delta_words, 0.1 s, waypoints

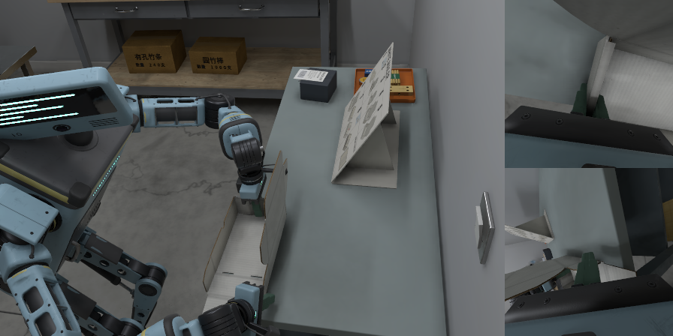R -63 987 736, 44 56 70, -17 82 -55, 0. L -85 1012 1062, 6 100 -2, -23 0 -97, 9. Base. Camera 1832, -6 62 78, 99 10 0

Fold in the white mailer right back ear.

R right 5 down 2 away 23 tipaway 0 L down 4 tipaway 0 close 9 B500500500
